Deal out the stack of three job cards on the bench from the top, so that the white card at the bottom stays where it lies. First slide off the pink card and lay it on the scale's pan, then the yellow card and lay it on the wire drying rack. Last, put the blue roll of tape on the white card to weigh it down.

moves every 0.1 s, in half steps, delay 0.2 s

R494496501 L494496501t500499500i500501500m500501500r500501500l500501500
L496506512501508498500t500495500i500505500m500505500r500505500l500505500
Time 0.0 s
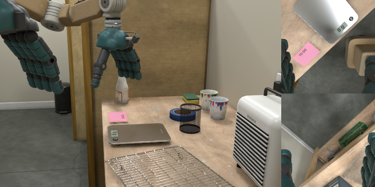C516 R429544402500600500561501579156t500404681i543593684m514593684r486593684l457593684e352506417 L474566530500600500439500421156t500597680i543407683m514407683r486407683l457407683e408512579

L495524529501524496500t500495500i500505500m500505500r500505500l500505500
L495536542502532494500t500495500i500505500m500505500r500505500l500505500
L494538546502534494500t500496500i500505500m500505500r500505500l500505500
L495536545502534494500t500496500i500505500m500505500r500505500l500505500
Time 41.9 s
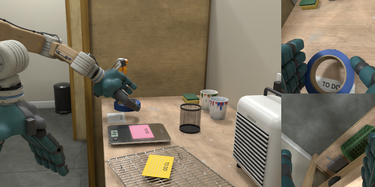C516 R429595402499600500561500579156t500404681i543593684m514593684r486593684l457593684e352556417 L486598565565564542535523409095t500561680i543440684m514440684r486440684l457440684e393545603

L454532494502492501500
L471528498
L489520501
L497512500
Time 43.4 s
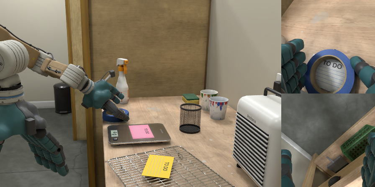C516 R429595403499600500561500579156t500404681i543593684m514593684r486593684l457593684e352556417 L476609564561564547543524413095t500561680i543440684m514440684r486440684l457440684e385565598

L497500500t500485500i500508500m500508500r500508500l500508500
Lt500495500i500503500m500503500r500503500l500503500
Lt500501500i500499500m500499500r500499500l500499500
Lt500501500l500498500
Lt500501500i500498500m500498500r500498500l500498500
Lt500502500i500498500m500498500r500498500l500498500
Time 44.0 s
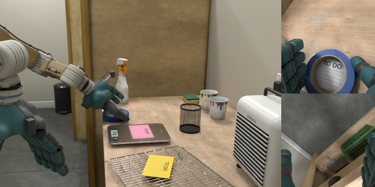C516 R429595403499600500561500579156t500404681i543593684m514593684r486593684l457593684e352556417 L476609564561564547543524413099t500563680i543438684m514438684r486438684l457438684e385565598

Lt500507500i500495500m500495500r500495500l500494500
Lt500514500i500490500m500490500r500490500l500488500
Lt500516500
Lt500515500i500495500m500495500r500495500l500494500
Lt500512499l500499500
hold
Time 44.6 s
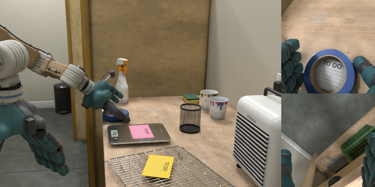C516 R429595403499600500561500579156t500404681i543593684m514593684r486593684l457593684e352556417 L476609564561564547543524413116t500571681i543429684m514429684r486429684l457429684e385565598

L497496500t500508499i500498500m500498500r500498500l500498500
L497480500
L497458500503500500500t500507499i500496500m500496500r500496500l500496500
L496430499512500489500t500500499
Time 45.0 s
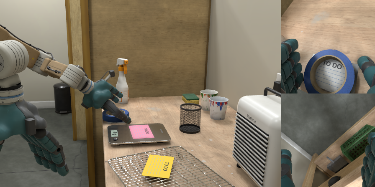C516 R429595403499600500561500579156t500404681i543593684m514593684r486593684l457593684e352556417 L476609564561564547543523413127t500580680i543427684m514427684r486427684l457427684e385564598

L494412498519500476500t500496500
L493404499522500472500
L494408501521498473500
L497440500514498483500
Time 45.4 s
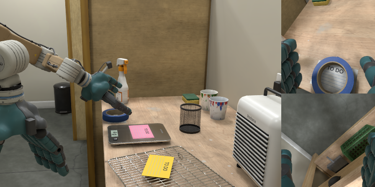C516 R429595402499600500561500579156t500404681i543593684m514593684r486593684l457593684e352556417 L476596563566555551545526414133t500583680i543424684m514424684r486424684l457424684e387560600

hold
L499494502502500497500
hold
hold
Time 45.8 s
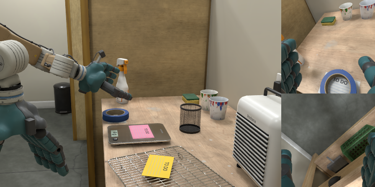C516 R429595402499600500561500579156t500404681i543593684m514593684r486593684l457593684e352556417 L475583563572542556548528417131t500581680i543424684m514424684r486424684l457424684e388561598

hold
hold
hold
hold
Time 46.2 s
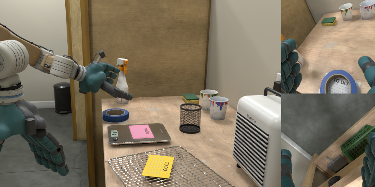C516 R429595403499600500561500579156t500404681i543593684m514593684r486593684l457593684e352556417 L475583563572541556548528417131t500581680i543424684m514424684r486424684l457424684e387562598

hold
hold
hold
hold
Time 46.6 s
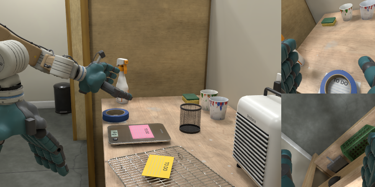C516 R429595403499600500561500579156t500404681i543593684m514593684r486593684l457593684e352556417 L475583563572541556548528417131t500581680i543424684m514424684r486424684l457424684e387562598

hold
